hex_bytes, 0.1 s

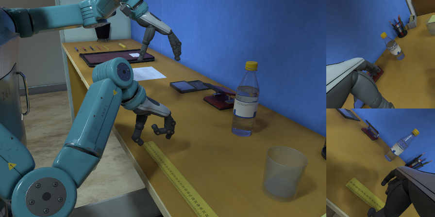R -18 372 630, 0 100 0, 91 0 42, 42, tips 15 7 117, 15 87 118, 6 43 74. L -9 201 842, 0 100 0, -97 0 -22, 96, tips 15 12 123, 21 -106 124, 4 -106 125. Camera 429, 1 41 91, 100 -1 0

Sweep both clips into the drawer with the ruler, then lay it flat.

8197C178A8008008008F2800800800800800800800800800800800800800800800000800800800800800800800800800
